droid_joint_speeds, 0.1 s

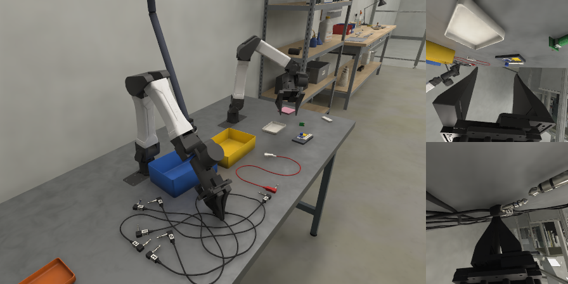R joints -3 6 137 -11 98 7, 452 -339 863, 73 -18 -66, 24 97 0, 2. L joints -40 6 114 67 39 -96, 335 391 934, 45 -65 -62, 80 59 -4, 75. Camera 826 -844 1474, -55 69 -48, 79 62 -1

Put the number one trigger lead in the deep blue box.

[0.00, -0.04, 0.00, 0.09, 0.00, -0.01, 1.00, 0.00, 0.00, 0.00, 0.00, 0.00, 0.00, 0.00]
